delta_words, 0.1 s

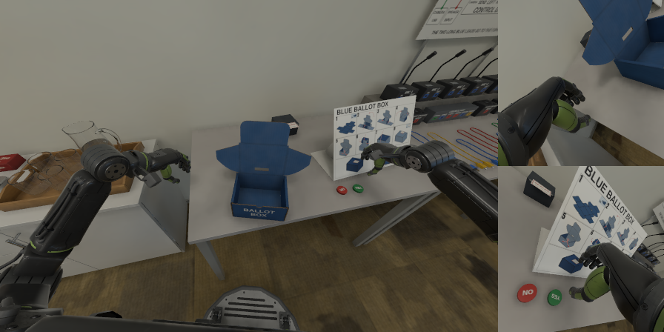R 450 452 440, 6 98 18, 11 -19 98, 55, tips 15 11 124, 21 82 125, 4 82 125, -12 82 122, -28 85 109. L -228 424 367, 8 98 17, -47 19 -86, 31, tips 15 -24 124, 21 -70 125, 4 -71 125, -13 -71 122, -28 -73 109. Base. Head 3 46. Camera 572, 0 72 69, 100 0 0

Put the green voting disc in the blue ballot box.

R right 1 down 22 near 21 tipnear 7 cw 1 tipleft 3 close 1t500500500i500500500m500500500r500500500l500499500 L right 0 close 1t500499500i500500500m500501500r500500500l500500500 B500500500
